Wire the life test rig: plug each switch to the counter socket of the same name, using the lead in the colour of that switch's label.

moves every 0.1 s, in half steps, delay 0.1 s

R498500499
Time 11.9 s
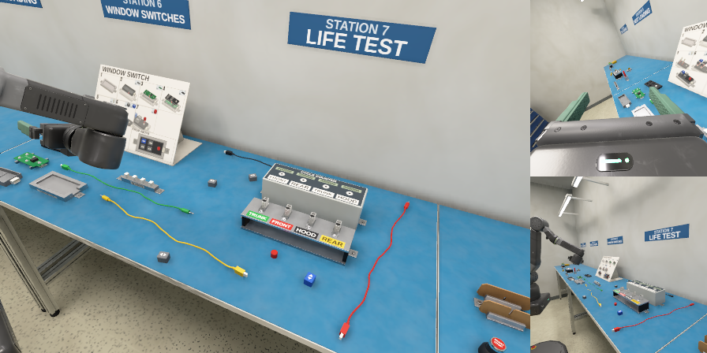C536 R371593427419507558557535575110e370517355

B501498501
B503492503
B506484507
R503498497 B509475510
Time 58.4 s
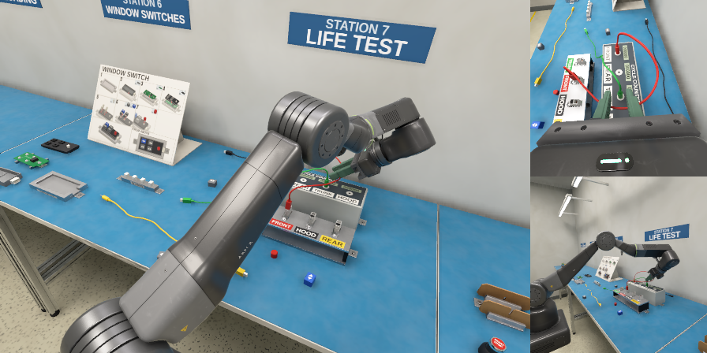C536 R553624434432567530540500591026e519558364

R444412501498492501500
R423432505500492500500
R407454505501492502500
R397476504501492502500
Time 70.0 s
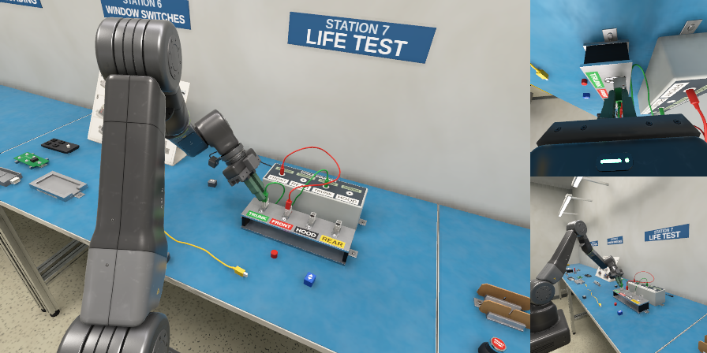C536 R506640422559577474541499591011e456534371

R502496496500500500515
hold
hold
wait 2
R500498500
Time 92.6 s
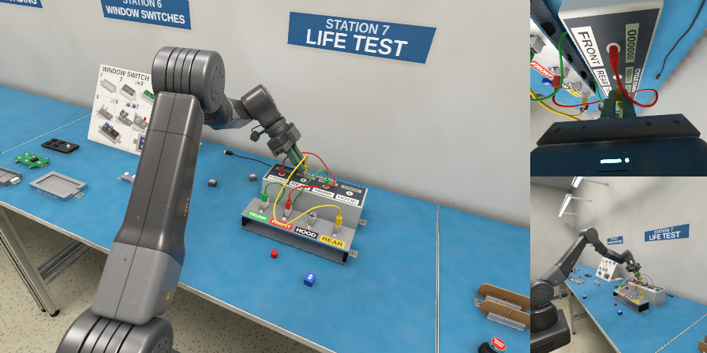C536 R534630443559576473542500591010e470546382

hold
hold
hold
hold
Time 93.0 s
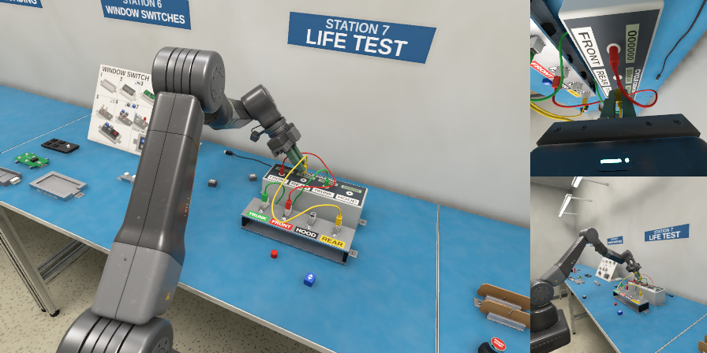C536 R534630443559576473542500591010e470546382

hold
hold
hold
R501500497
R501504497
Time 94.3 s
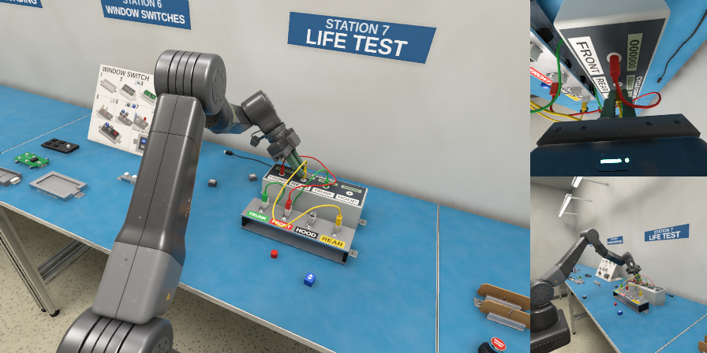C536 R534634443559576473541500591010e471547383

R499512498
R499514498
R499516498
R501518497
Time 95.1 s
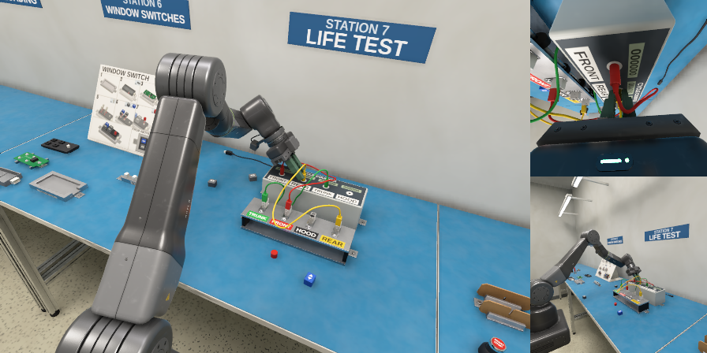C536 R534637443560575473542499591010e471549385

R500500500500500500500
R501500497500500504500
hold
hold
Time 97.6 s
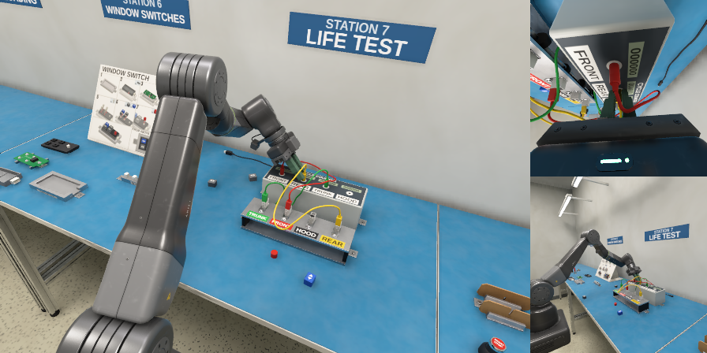C536 R535637443559577473542500591011e471549384

R499496498
R488474503
R473446509
R471420510499498498500
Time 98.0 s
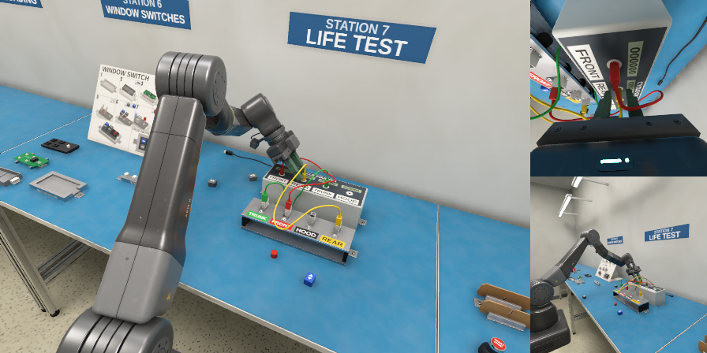C536 R533635444559577473542500591026e470548384

R478406506
R488400503499498498500
R497398502501496497500
R513400502500496496500
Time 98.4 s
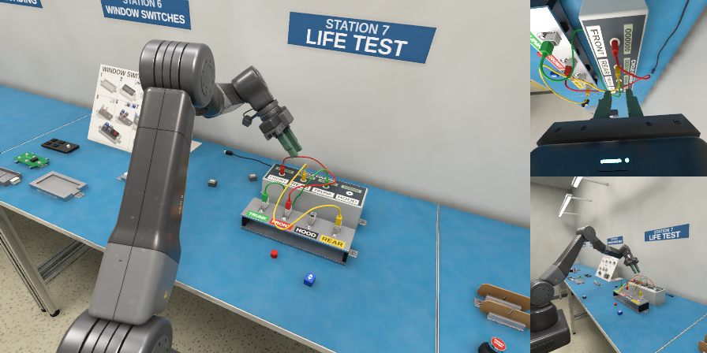C536 R528616446560576474540500592026e466542379

R531408505498498497500
R559434513498498497500
R583462517
R594492520499498498500
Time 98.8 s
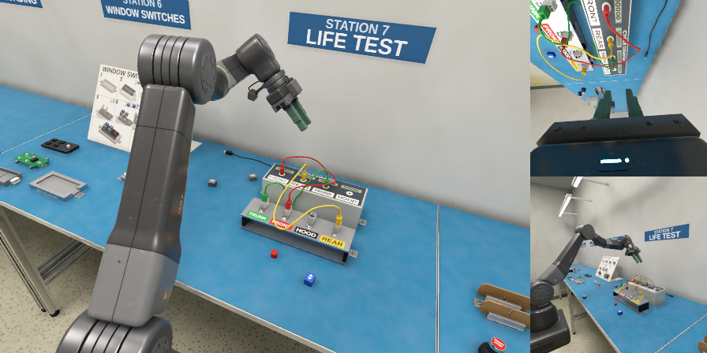C536 R535596448562574475538500593026e469541378

R597512521498496497500
R594528520500496496500
R589540519500496496500
R580554517500496496500
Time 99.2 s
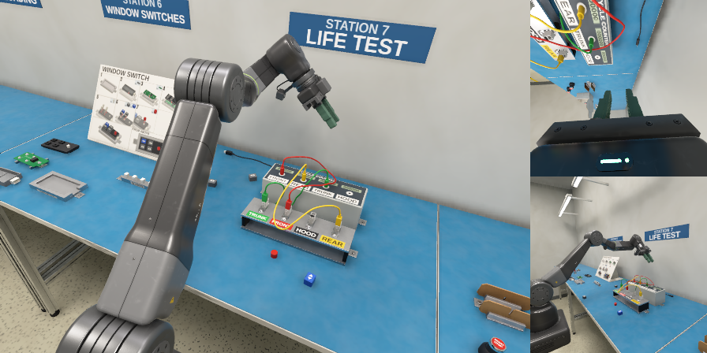C536 R556598453564573475536500593026e480553385

R570566516500496496500
R559576513
R548584510501496497500
R535590507500496496500
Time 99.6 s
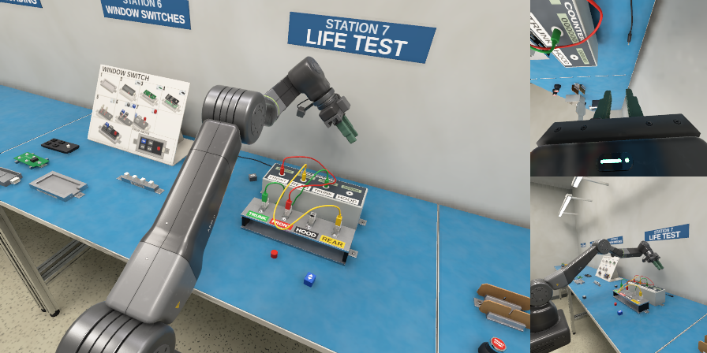C536 R572613457566571476534500594026e489567391

R525594503498496497540
R519598505499498498540
R516596504502498499540
R513586502502498499540
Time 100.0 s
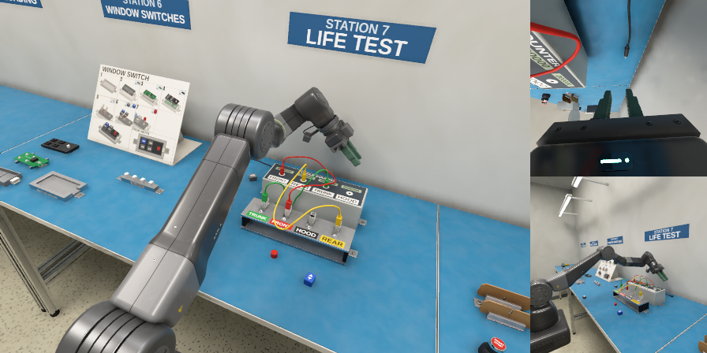C536 R579634459568570477532500595026e493577395

R512570500500500500526
R507542500500500500500
R502514499
hold
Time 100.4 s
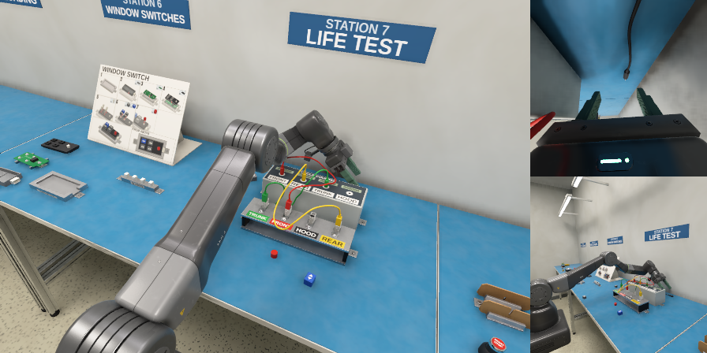C536 R582650459568570477532500595066e496586397

hold
hold
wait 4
R496496498
hold
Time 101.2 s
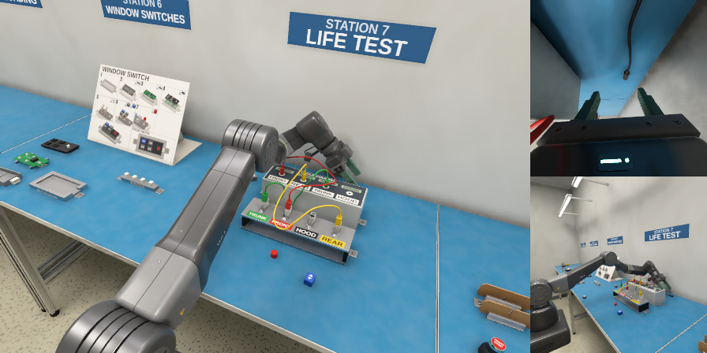C536 R582650459568570477531500595068e496585397

R499498498
hold
R501502497
R506518494505500511500
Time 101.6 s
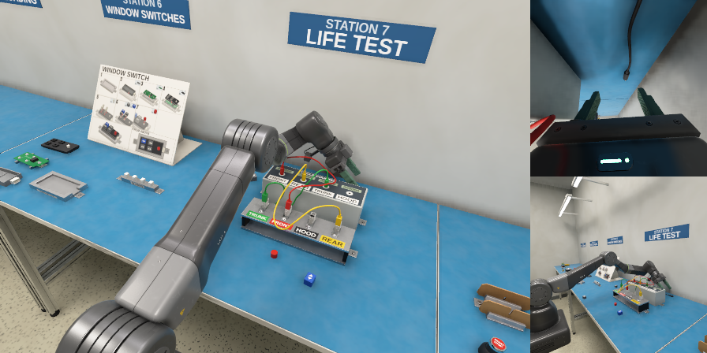C536 R582650459568570478531500595068e496585397

R514536492507498524500
R516544492507498524500
R512544493505498516500
R506532494502500508500
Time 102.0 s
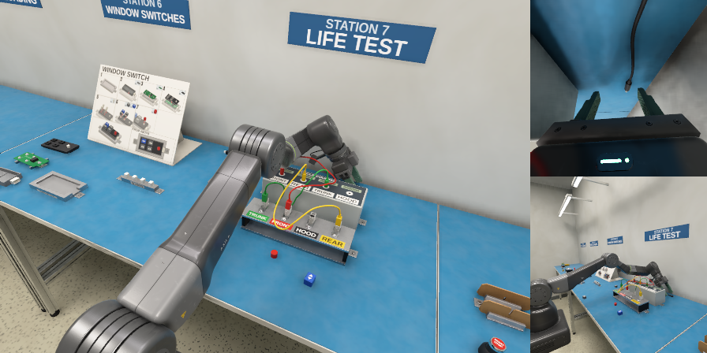C536 R585658458558579481531500595068e499588396

R501514497
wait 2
R499500498500500500460
R499500498500500500460
R499500498500500500460
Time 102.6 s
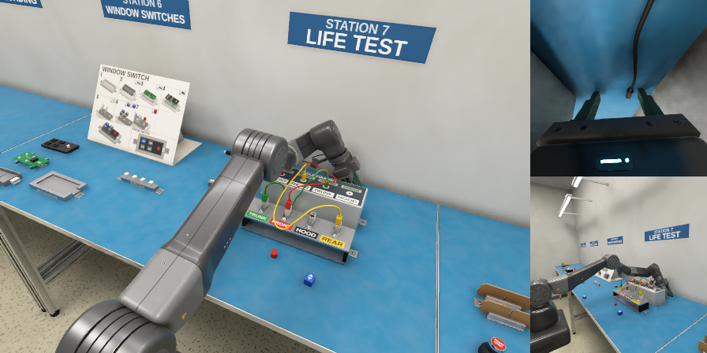C536 R585661458556581482531500595068e501590396

hold
R499500498500500500460
R498500497500500500460
hold
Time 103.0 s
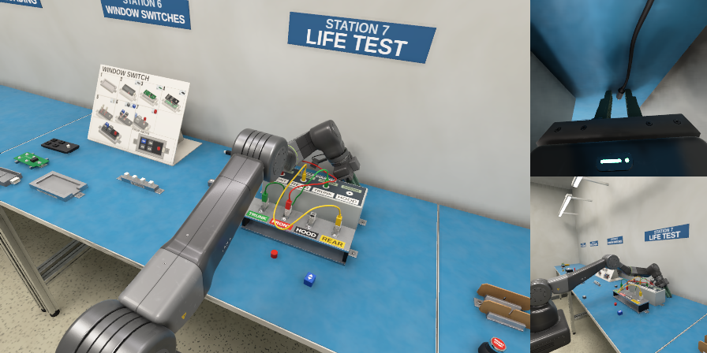C536 R585661458556581482531500595013e501591396

hold
hold
hold
R498478497507502508500
R497458495514504515500
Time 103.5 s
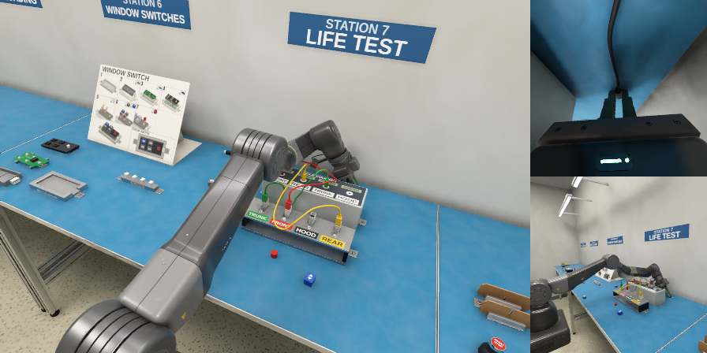C536 R585661458556581482531500595011e501590396

R497446490520506521500
R494452490523506526500
R491454489525506529500
R491456485525506529500
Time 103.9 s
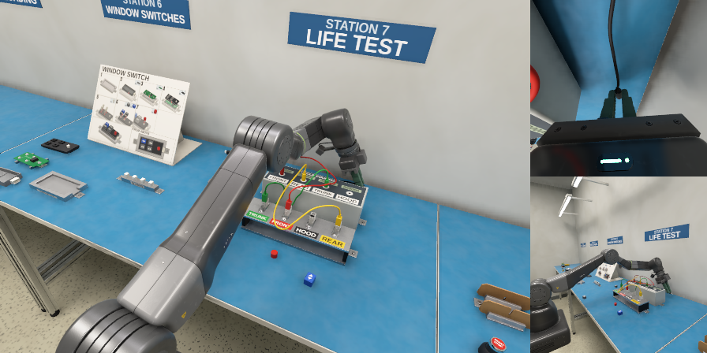C536 R585652457543590492535492593011e503580391

R490456483522504529500
R486458481522504529500
R485462479523502530500
R484462474521502531500
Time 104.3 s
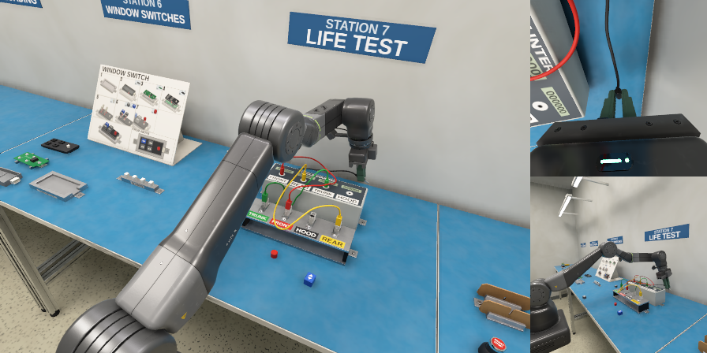C536 R582643453522597507541484590011e506568383

R482466474520502532500
R482468474518502533500
R481470472518502533500
R481472472516502535500
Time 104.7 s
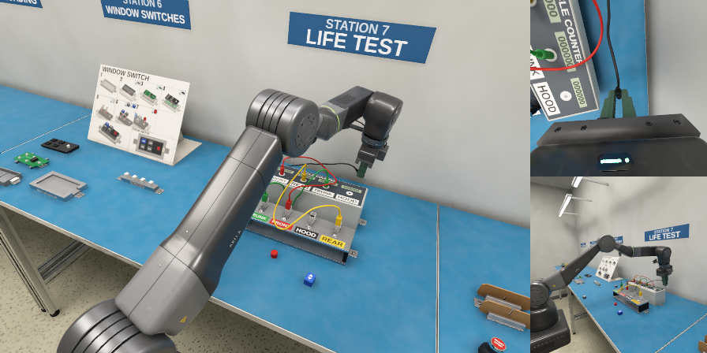C536 R579635448498597523547481586011e511561375

R480474470514502534500
R481476469514502534500
R481476469515502536500
R479478469513502537500
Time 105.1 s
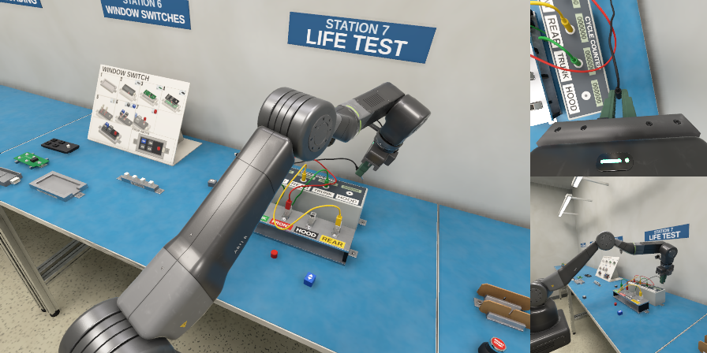C536 R575630442475591534553484583011e516557367

R479482469512504535500
R480488468512504535500
R479494466510504536500
R481502465510506536500
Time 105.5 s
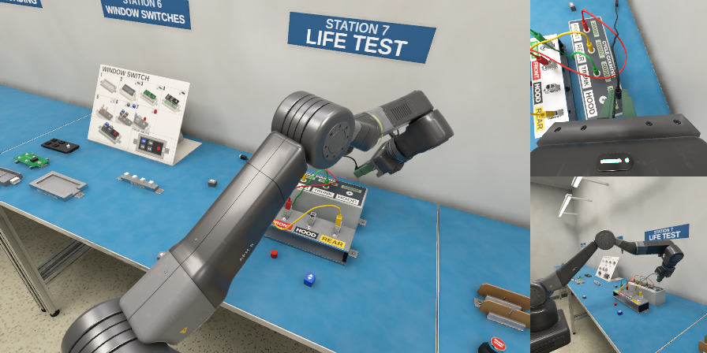C536 R571626435453577543559491580011e522557361

R481514469510506531500
R485522476507504524500
R493516488506502513500
R495504496
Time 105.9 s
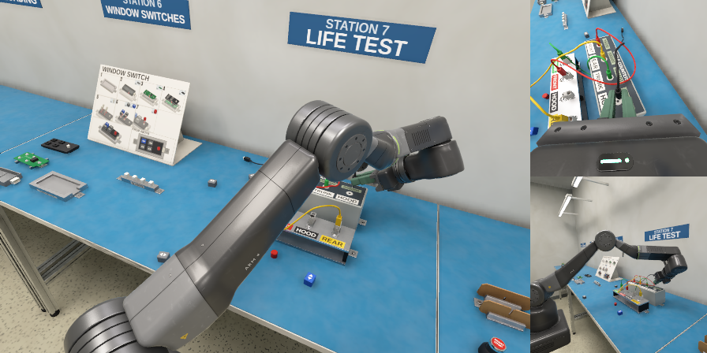C536 R568629429438561550563500577011e527559356

R496500498
hold
hold
hold
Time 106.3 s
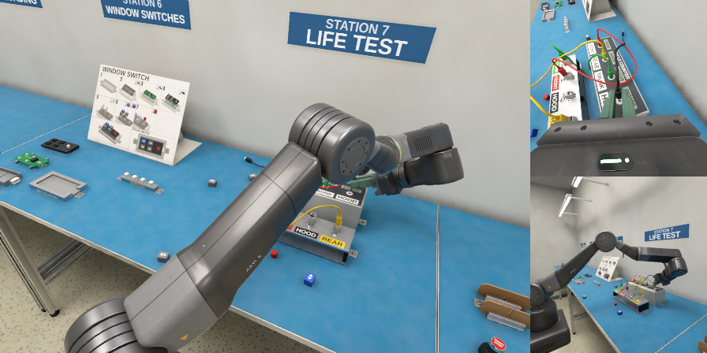C536 R567630428438559551563500577011e527559356

R497498499
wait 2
R496502500
R494504501
R494508501
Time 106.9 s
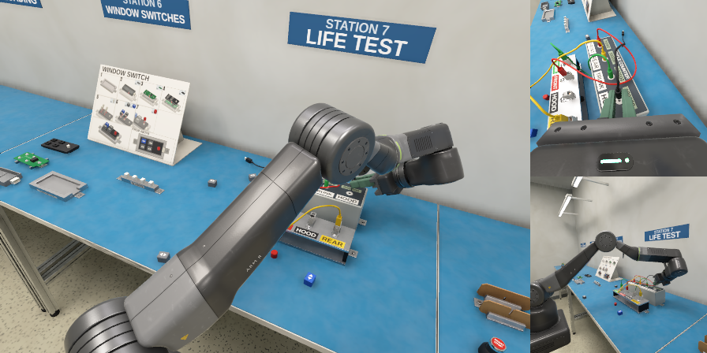C536 R567630428438559551563500577011e527559356

R496508500
R496508500
R496508498
R496508498
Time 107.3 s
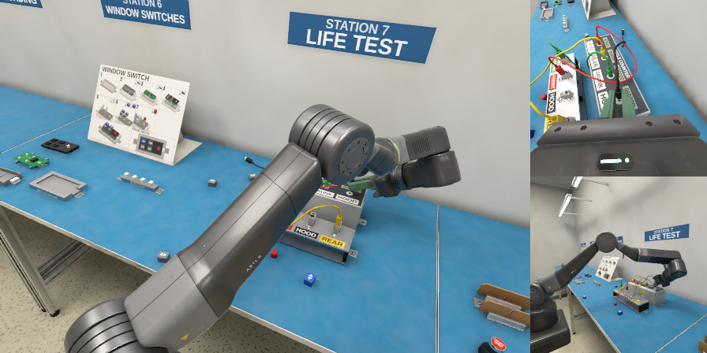C536 R567633429438559551563500577011e527560357

R497508499
R497510499
R497512499
R497514499
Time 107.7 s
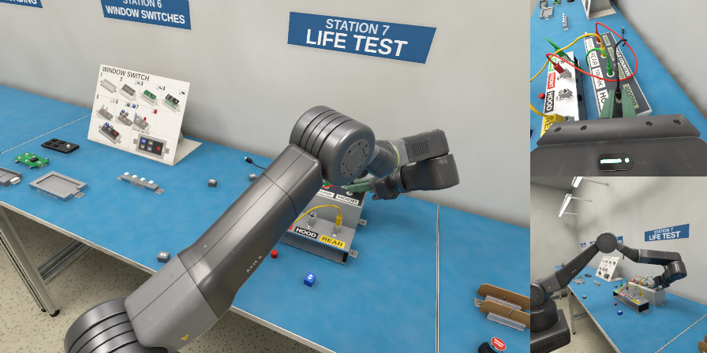C536 R567634429437559551563500577011e528561357

R497512499
R497514499
R497518499497500499500
R497520499
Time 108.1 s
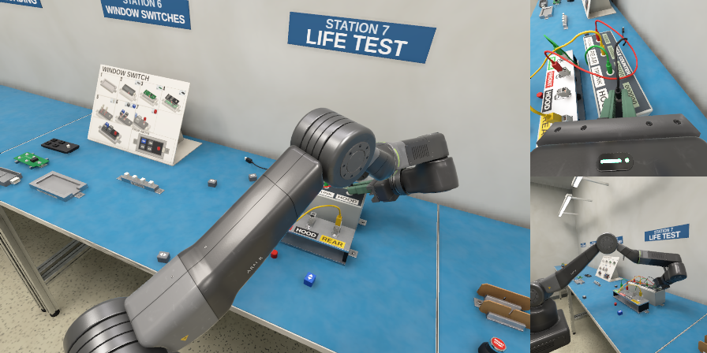C536 R567636429437558552563499577011e529562357

R497522499
R497522499
R496526500
R497500499497500499500
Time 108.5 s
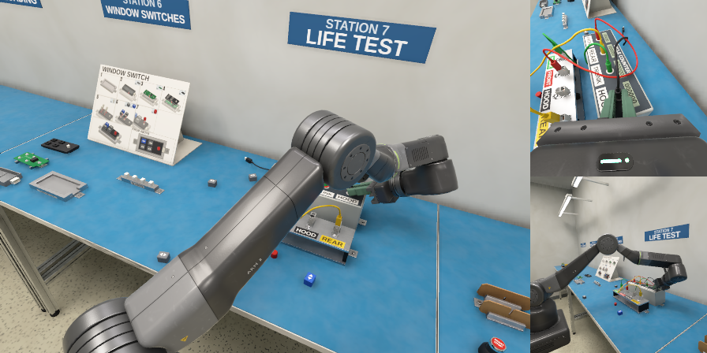C536 R567637429437558552563499578011e529563357

hold
hold
hold
hold
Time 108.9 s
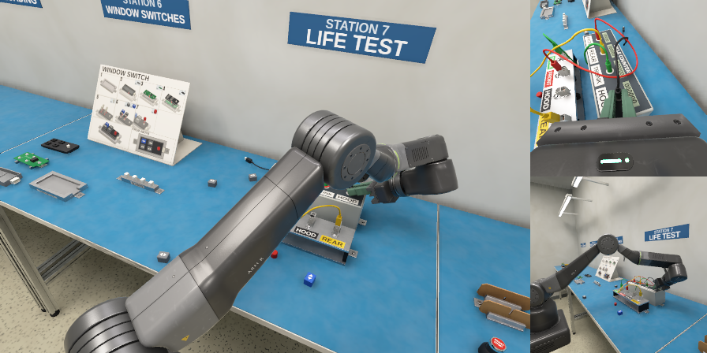C536 R567637429437558551563500578011e529563357

hold
R497496499
R497494499499500498500
hold
R497494499499500498500
hold
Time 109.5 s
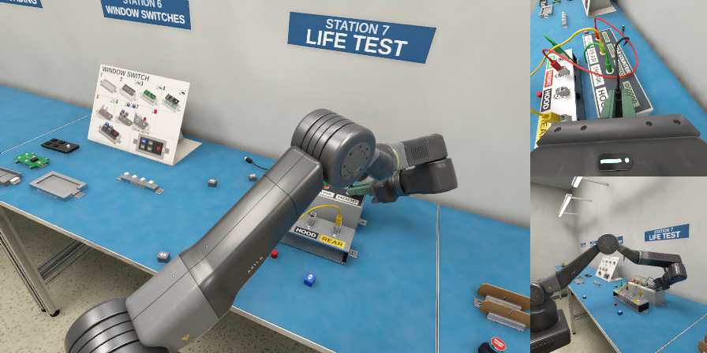C536 R567637429437559551563500578011e529562357

hold
R497498499
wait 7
R497498499500500500515
hold
hold
hold
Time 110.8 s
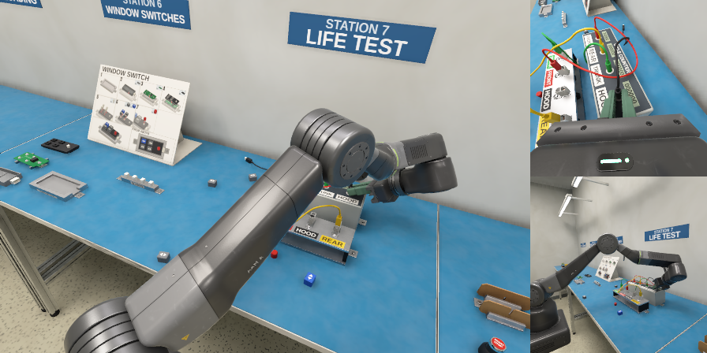C536 R567637429437559551563500578011e528562357

hold
hold
R501492495
R516470483
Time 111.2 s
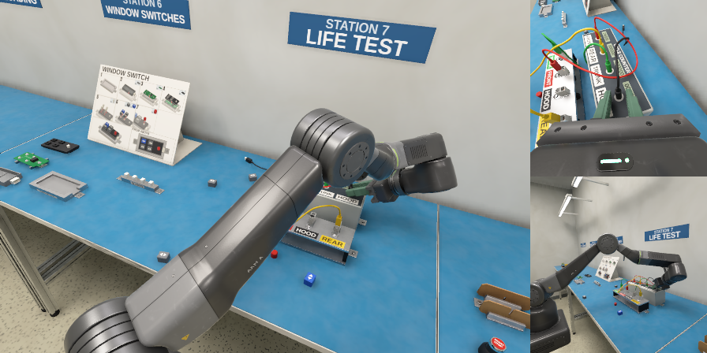C536 R567637429437559551563500578026e528562357

R528442473
R527416474500502500500
R516400483
R506394491499502498500
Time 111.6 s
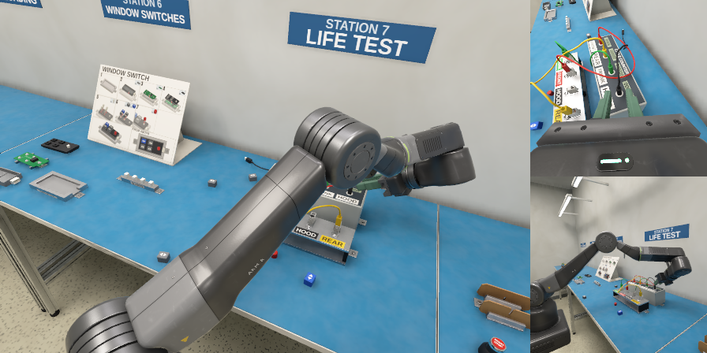C536 R572626425438559551564501577026e529559354

R497396499
R482400513
R466410528499502498500
R446434549
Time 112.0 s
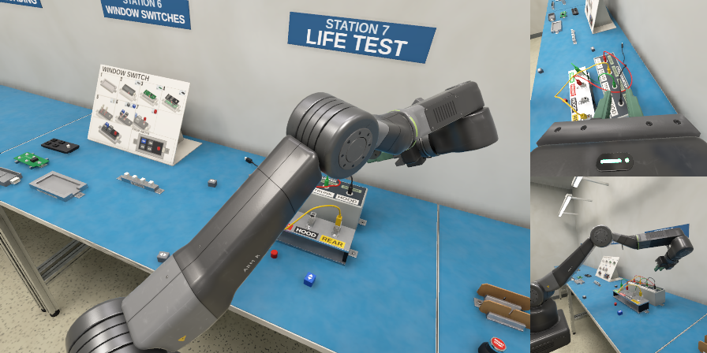C536 R572603425439560551564500576026e525553351

R431460563
R425484569500502500500
R423498570
R423506570501502497500
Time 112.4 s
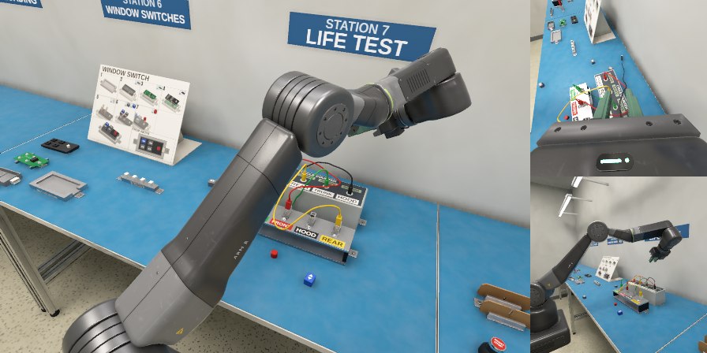C536 R558594438440561552566501576026e516546355

R424514572
R423514570499502498500
R423514570
R423512570500502500500
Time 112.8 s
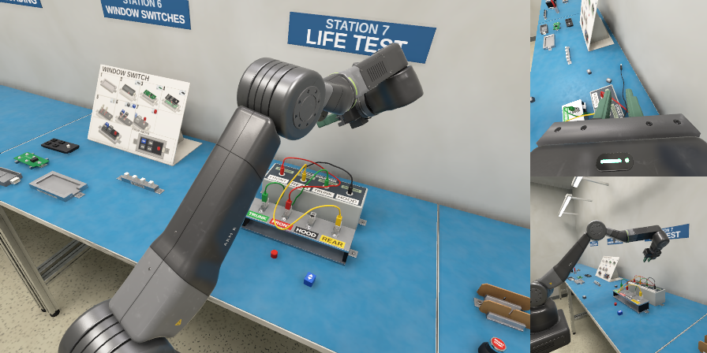C536 R542596454441562552566500575026e506544361

R424518572499504498500
R425524569
R428532567
R434546561500502500500
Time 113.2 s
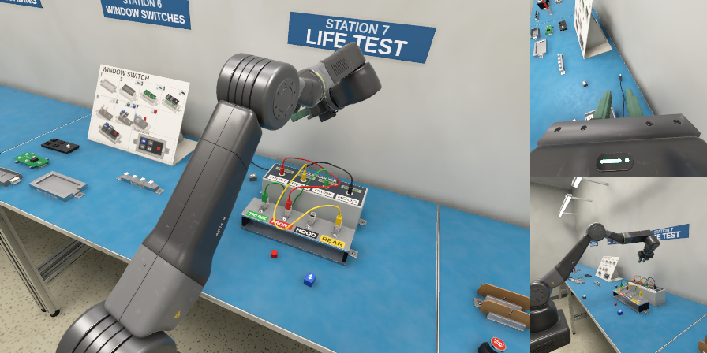C536 R525601470443563553568500574026e498545369

R440560555
R446570549501502497500
R453580542501504497500
R462588535
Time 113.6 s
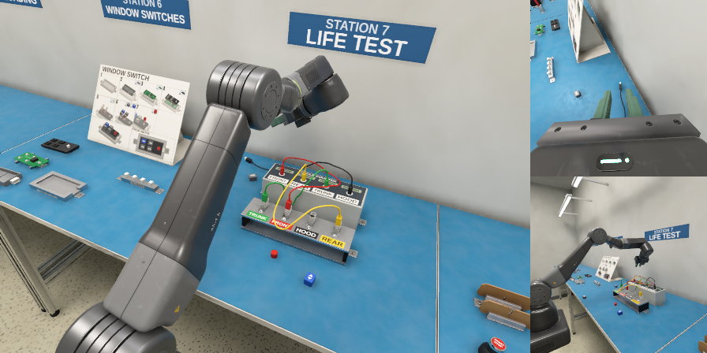C536 R512614483444563553569500573026e493550377

R472594527499502498500
R474596523
R476594519
R480586517
